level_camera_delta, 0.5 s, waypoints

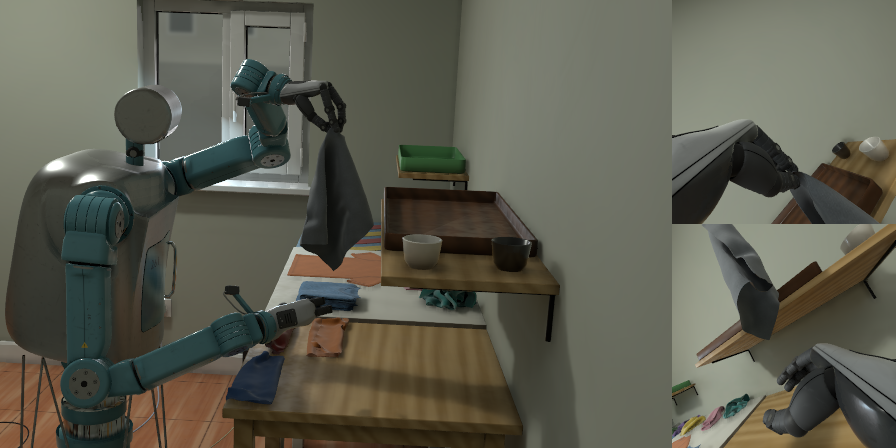R -40 534 1676, 24 19 95, 94 -28 -18, 38, tips 15 20 124, 21 73 125, 4 74 125. L 5 150 1668, 59 77 -25, -70 64 30, 0, tips 15 -35 126, 22 -48 125, 5 -46 124. Base. Camera 710, 1 21 98, 100 -4 0

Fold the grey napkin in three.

R500500500500500500501t500501500i500499500m500499500 Lt503473490i497515493m500505497
